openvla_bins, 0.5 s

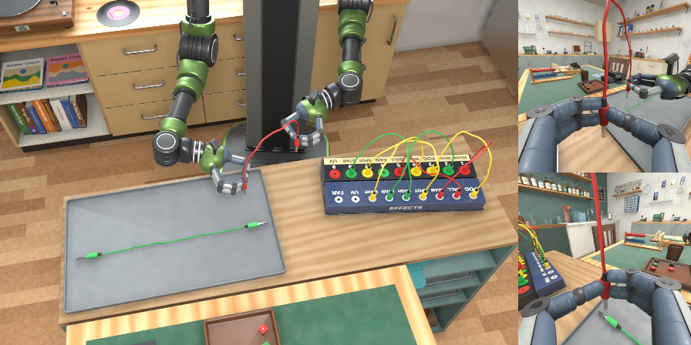R -35 32 1341, 75 61 -27, -65 58 -49, 3, tips 0 -10 125, 12 10 131, -12 11 131. L 101 -84 1387, -42 79 -46, -90 -31 30, 4, tips 0 9 127, 12 -12 131, -12 -12 131. Base. Camera 1269, 0 -59 -81

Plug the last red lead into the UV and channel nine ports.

128 128 128 128 128 128 0 128 128 128 128 128 128 128 128 128 128 128 128 128 128 128 0 128 128 128 128 128 128 128 128 128 128 114 153
